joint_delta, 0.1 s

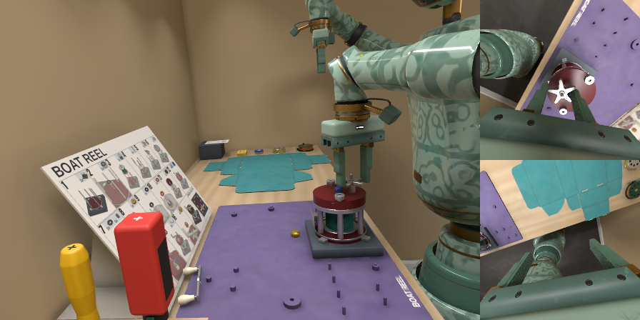R joints 143 52 -96 112 -104 133 -166, 391 -237 371, 0 0 -100, 0 -100 0, 110. L joints 102 69 -89 137 128 -111 -140, 360 264 147, 0 0 -100, 90 43 0, 45. Torso joints 267. Base. Camera 446 907 358, 21 -95 -24, -98 -19 -10

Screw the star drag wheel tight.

R500501499499499500498500 L487500516499502498416491 B500500500
